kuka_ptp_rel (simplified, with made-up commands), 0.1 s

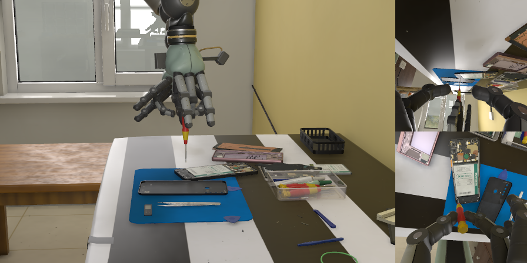R joints 92 -14 -114 98 -72 -1 -87, 350 94 817, 4 -11 -99, 31 -94 12, 6, tips 0 -13 144, 23 78 145, 0 10 146, -23 78 145. L joints 77 80 -120 112 -29 24 -63, 347 263 786, 0 -71 -70, 100 0 0, 29, tips 0 25 129, 23 -102 129, 0 -22 131, -23 -103 129. Torso joints 727. Base. Camera 307 -1061 1051, 6 97 -22, 100 -6 0

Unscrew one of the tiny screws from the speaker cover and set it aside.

R: PTP_REL {A1 -1.05, A2 0.23, A3 0.30, A4 -3.34, A5 -0.41, A6 1.51, A7 6.94}
R: GRIP(0.0)
L: PTP_REL {A1 -0.34, A2 -0.33, A3 -0.15, A4 -0.35, A5 0.45, A6 -0.02, A7 -0.09}
L: GRIP(29.2)
SET_torso({t1 2.9})
